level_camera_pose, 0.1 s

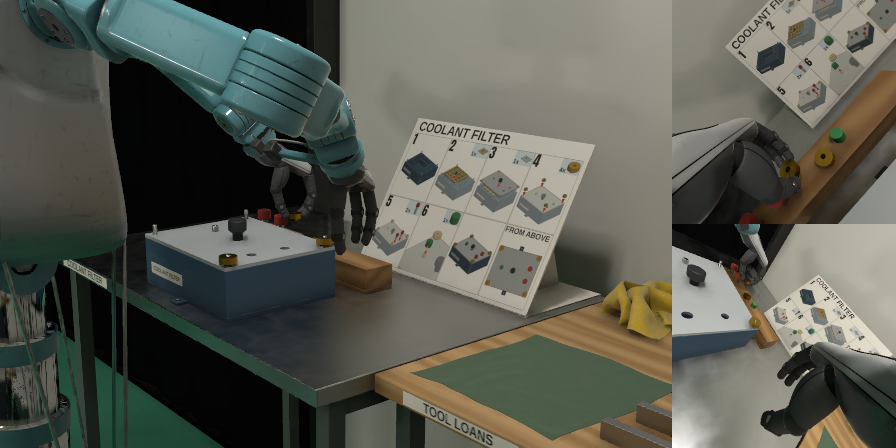R 22 364 1369, 0 100 0, 47 0 89, 49, tips 16 15 124, 23 79 125, 6 79 125. L -81 413 1765, 0 100 0, -86 0 -52, 22, tips 15 -30 123, 24 -66 125, 6 -67 125. Base. Camera 511, 0 24 97, 100 0 0
R506591592500600500547500589049t500500500i500500500m500500500 L480603691500600500414500448022t500500500i500500500m500500500 B500500500

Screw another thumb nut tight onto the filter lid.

R505591592500600500547500589048t501500500 L480600691499600500424499436007t501484495i498509497m500509497
